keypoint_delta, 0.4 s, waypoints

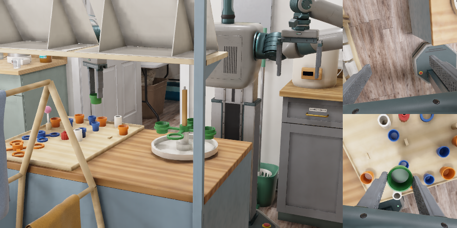R -328 443 2011, 0 100 0, -62 0 78, 55. L 472 314 1763, 0 100 0, -91 0 42, 128. Base. Camera 618, 0 26 97, 100 0 0

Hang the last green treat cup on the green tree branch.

R619504385495501509505501491 L501500500 B500500500
